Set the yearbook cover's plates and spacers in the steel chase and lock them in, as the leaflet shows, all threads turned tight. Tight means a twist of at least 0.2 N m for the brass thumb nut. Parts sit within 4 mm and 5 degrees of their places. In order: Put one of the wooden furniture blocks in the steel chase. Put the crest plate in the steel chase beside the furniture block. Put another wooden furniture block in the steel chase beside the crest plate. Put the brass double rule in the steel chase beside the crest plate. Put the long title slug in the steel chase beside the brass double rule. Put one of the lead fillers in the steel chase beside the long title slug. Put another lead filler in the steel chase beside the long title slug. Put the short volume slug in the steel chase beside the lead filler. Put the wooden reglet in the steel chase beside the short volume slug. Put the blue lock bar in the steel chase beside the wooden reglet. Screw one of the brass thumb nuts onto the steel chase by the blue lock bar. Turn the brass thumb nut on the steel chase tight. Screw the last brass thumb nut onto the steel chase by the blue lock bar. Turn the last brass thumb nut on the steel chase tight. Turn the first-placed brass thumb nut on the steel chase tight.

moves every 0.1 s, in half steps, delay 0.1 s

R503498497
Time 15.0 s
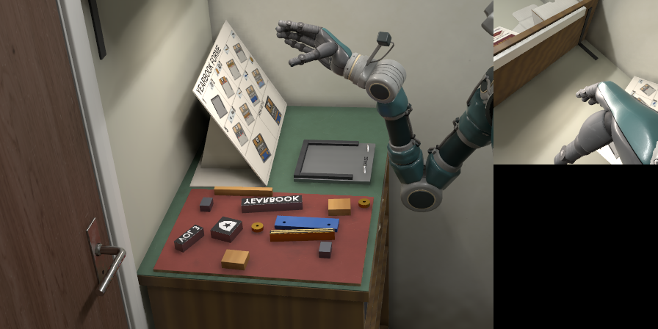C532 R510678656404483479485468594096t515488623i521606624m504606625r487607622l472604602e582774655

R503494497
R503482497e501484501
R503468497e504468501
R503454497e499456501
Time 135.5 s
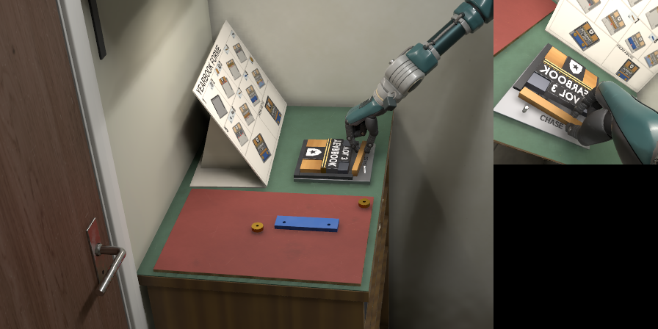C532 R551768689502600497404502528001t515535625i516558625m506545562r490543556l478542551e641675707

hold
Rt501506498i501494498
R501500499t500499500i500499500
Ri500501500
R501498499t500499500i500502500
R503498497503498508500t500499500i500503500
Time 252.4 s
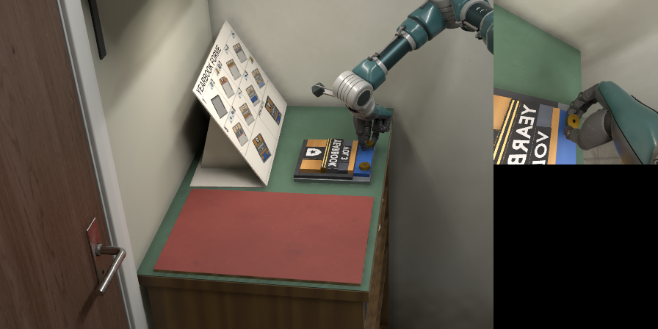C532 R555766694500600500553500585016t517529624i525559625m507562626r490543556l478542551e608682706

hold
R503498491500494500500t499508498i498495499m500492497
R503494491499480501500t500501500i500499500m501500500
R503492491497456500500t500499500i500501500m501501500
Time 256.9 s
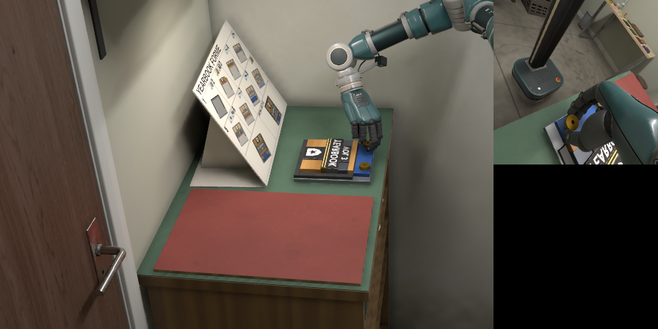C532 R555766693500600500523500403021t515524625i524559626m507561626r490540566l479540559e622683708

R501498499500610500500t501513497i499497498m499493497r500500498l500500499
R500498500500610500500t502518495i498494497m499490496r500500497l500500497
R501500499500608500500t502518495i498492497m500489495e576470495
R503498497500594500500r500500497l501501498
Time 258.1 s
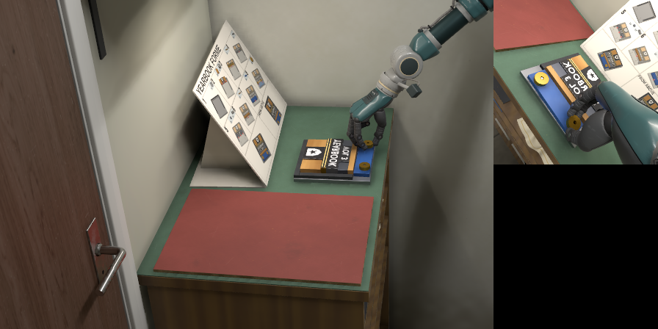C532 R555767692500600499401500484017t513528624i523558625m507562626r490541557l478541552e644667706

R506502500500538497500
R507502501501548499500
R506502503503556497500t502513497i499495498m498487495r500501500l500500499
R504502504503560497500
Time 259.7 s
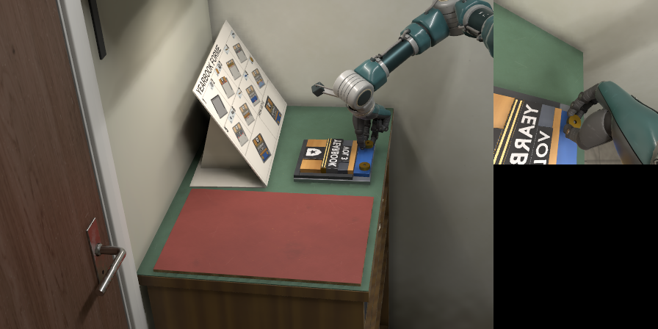C532 R554766694499600499560502580014t518531624i524558625m506562626r490543556l478542551e610688706

hold
Rt494511496i499494498
hold
R507500487497492497500t496506498i499497499m500491496
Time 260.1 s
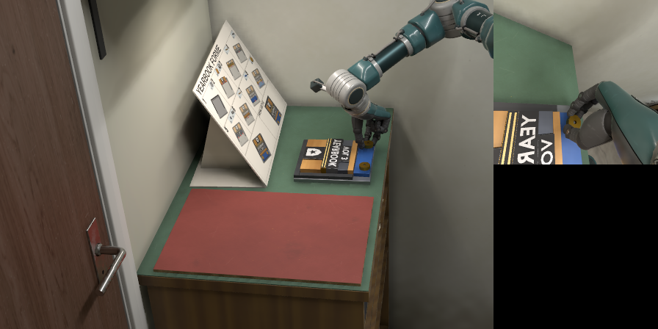C532 R554766694499600500565501576014t518531624i524558625m506562626r490543556l478542551e609688705

R507496487497480497500t500501500i499500500m500499500e506490503
R507492487499454499500t500499500i499501500m500501500
R507490490500420500500t499498500i499500499m500501499
R505492494500396500500t499498500i499499499m500501499
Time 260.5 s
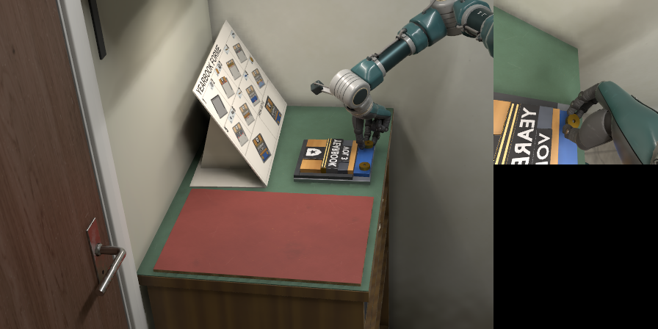C532 R554765693499600499545501589019t519530624i525563626m506565627r490543556l478542551e614686706

R501494496500388500500t499497500i499498499m500501499
R498496496501386501500t498495500i499503499m500506499r500498502l500499501
R501498496501384501500t497497500i499504499m500504499r500499504l501498505
R501498496501384501500i499504499r500497505l501499504e603462498
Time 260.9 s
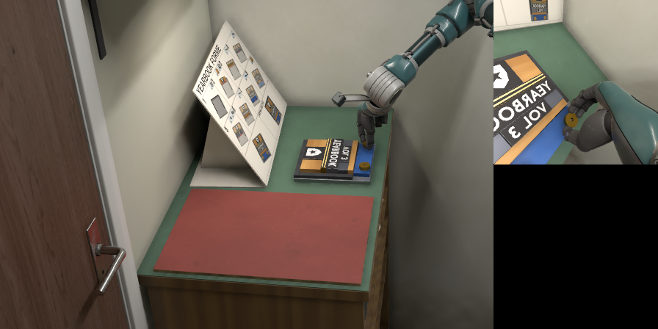C532 R555765693501600498467502594027t518526624i524567625m506569626r490542557l478541551e631680708

R503498497500386503500t498500501i500502500r500499506l501499506
R501496499500394503500m500499500
R503496500500410503500r500501503l500499504
R501498499500422503500r500500502l500500502
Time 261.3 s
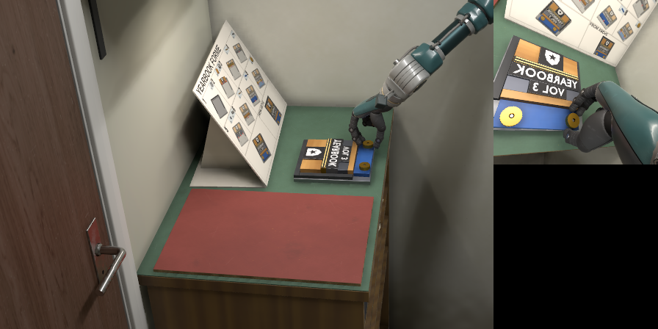C532 R555765692502600499410502543029t515525625i524569625m506569625r490540564l479539558e646673706

R501498499500432503500
R500498500500446503500
R500498500501458501500r500500501
R500498500501464501500e486486500
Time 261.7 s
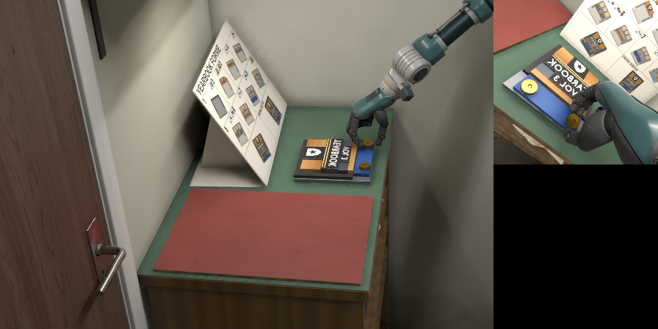C532 R556765692501600499400501499029t515525625i524569625m506569625r490540566l479539560e645667705

R501498499500466500500
R501500499500466500500
R501502496500464500500
R501500493499458501500
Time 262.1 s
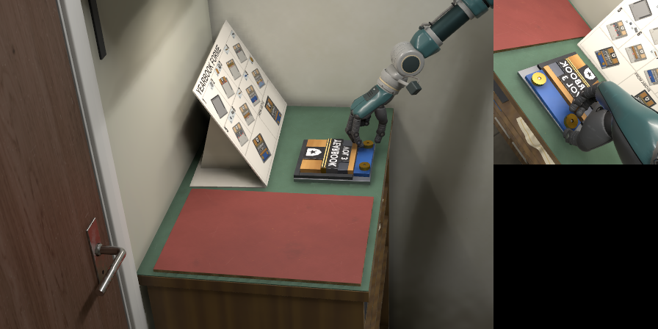C532 R556765693501600500403501474029t515525625i524569625m506569625r490540566l479539560e644667706

R501498493499448501500
R500498494499442501500
R498498496500436503500
R500498497501418501500
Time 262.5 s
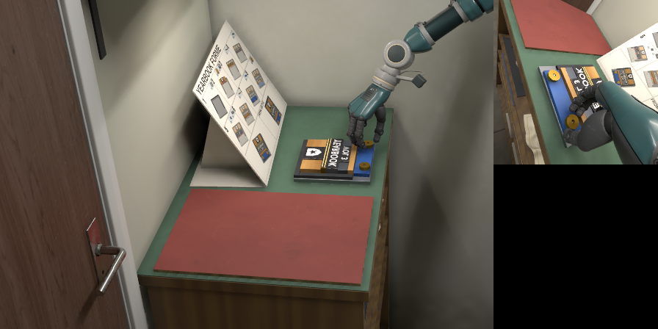C532 R556765693501600499420500440029t515525625i524569625m506569625r490540566l479539560e642673707

R500498497501398501500
R500498497500390500500
R500500497500388500500
R501502499501388501500
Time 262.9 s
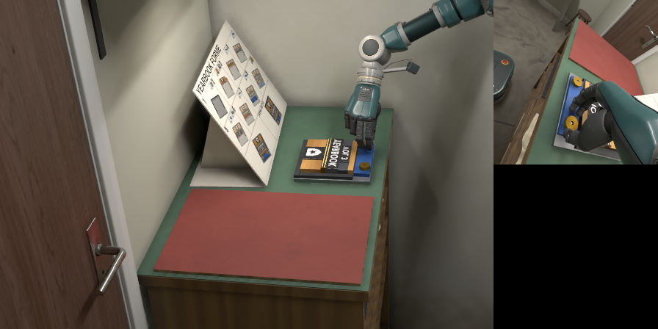C532 R555765693500600500481500402029t515525625i524569625m506569625r490540566l479539560e628682708

R501506499501390501500
R503508497501408499500
R501508499503432497500
R503504500503462500500
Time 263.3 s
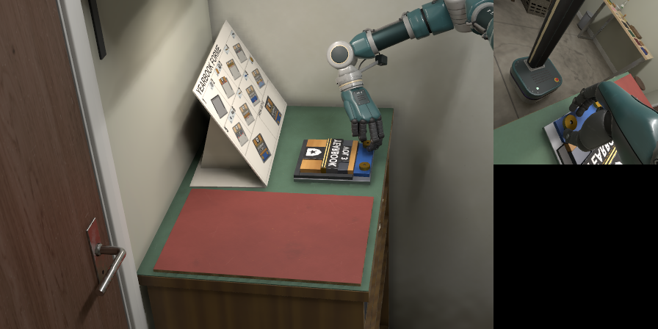C532 R555766693499600499551499414029t515524625i524569625m506569625r490540566l479539560e614688706

R503502500503486500500
R504500498t499500499
hold
Rt500501500i500499501m500497500
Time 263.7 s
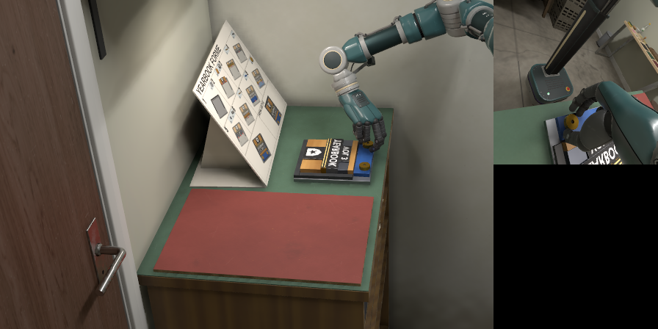C532 R555766693499600500561500420030t515524624i524569625m506569625r490540566l479539560e613689706

Rt500499500i500496500m500495500
R501498499500502500500i500495500m500495500
R501498499500504500500i500494500m500495500
R501498499500506500500m500495500
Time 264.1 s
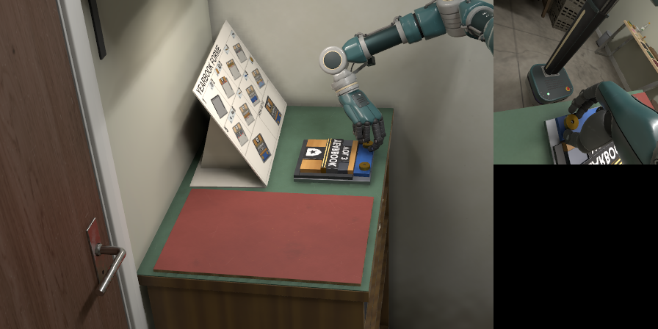C532 R555766693500600500559500420025t515523624i524564625m506563625r490540566l479539560e613689706

R503500497500520500500i500495500m500495500
R503500497500542500500i500494500m500495500
R503500500501568501500i500494500m501500500
R503498500500592500500t501504500i499498499m500498499
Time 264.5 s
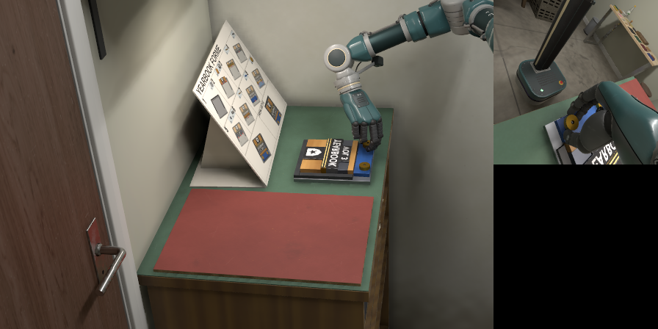C532 R555767692500600500533500406021t515523624i524559626m506560626r490540566l479539560e618686707

R500500500500602500500t501511498i499497498m500495497r500500498l500500498
R500500500500604500500t502516496i498494497m499491496r500500497l501500497
R501498499500606500500t501516496i498492497m500490496r500500497
R501498499500606500500r500500497l501501497
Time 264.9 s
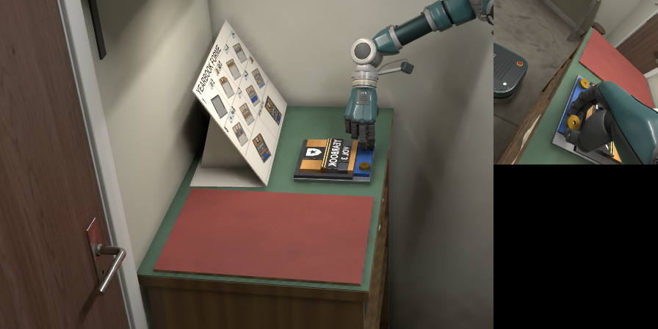C532 R555767692501600500459500409018t515526624i523559625m506560625r490540563l479539557e633678708

R503498500500598500500r500500497
R506500500501592499500i499492497r500500497l500500498e545468493
R506500500501578499500r500500497l500500498
R506500500501560501500
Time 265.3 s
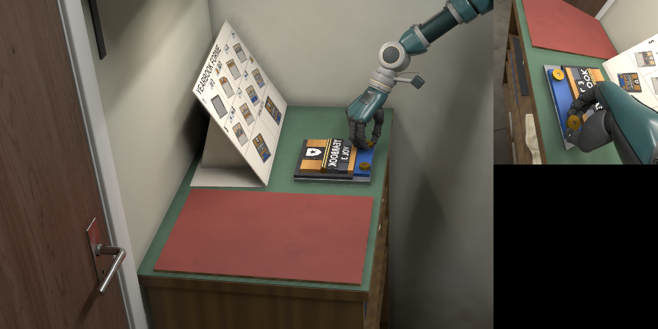C532 R555767692501600500412501453018t513527624i524558625m507561626r491540560l479540554e642670707

R506500500500546500500t503514496r500501497l500501498
R504500498500526500500
hold
Rt503513497i498494498m498489495r499501499l500501499
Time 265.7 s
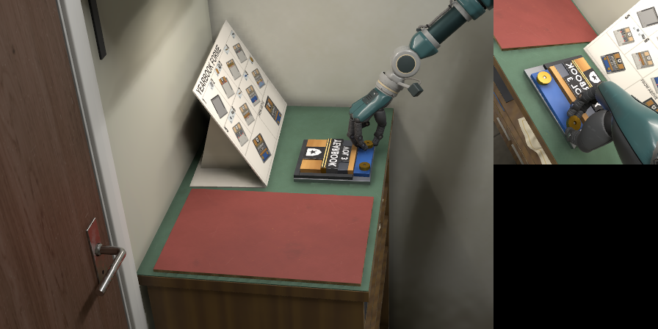C532 R555767692500600499404500473016t514528623i524558625m508561626r491541557l479541552e642667706

R504500501501502499500
hold
Rr500501499
R504502501t502509498i499495498m499491496
